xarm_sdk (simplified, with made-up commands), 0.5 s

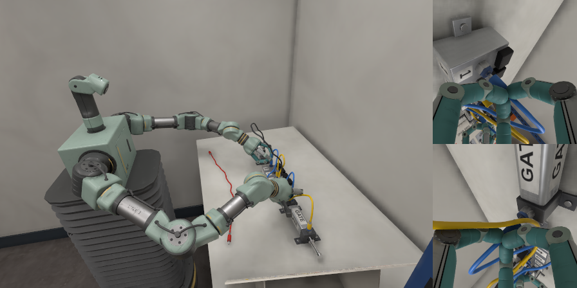R 744 -224 93, 70 39 -59, -68 63 -38, 2, tips 0 -10 133, 4 3 128, -9 7 134. L 742 11 94, 70 -46 -55, 68 65 34, 2, tips 0 11 134, 5 -2 129, -8 -7 135. Base. Camera 419 -860 718, 7 87 -49, 99 -13 -9
right.set_servo_cartesian([743.6, -224.1, 92.6, -147.1, 45.0, -108.1])
right.set_gripper_position(13)
right.move_thumb(0.0, -10.4, 133.4)
right.move_index(4.2, 2.9, 128.2)
right.move_middle(-9.3, 7.4, 133.9)
left.set_servo_cartesian([742.2, 10.7, 93.8, 148.5, 50.2, 108.4])
left.set_gripper_position(11)
left.move_thumb(0.0, 10.9, 133.7)
left.move_index(4.5, -2.2, 128.5)
left.move_middle(-8.3, -7.1, 134.5)
base.move(0.0, 0.0, 0.0)

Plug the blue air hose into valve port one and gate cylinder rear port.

right.set_servo_cartesian([743.5, -224.8, 84.3, -147.7, 44.8, -108.6])
right.set_gripper_position(0)
right.move_thumb(0.0, 0.7, 125.4)
right.move_index(-2.3, -1.1, 123.6)
right.move_middle(4.2, -2.6, 121.9)
left.set_servo_cartesian([742.1, 11.6, 86.4, 148.9, 49.9, 108.8])
left.set_gripper_position(0)
left.move_thumb(0.0, -0.5, 125.7)
left.move_index(-3.1, 1.9, 124.0)
left.move_middle(6.1, 3.5, 121.6)
base.move(0.1, 0.0, 0.0)
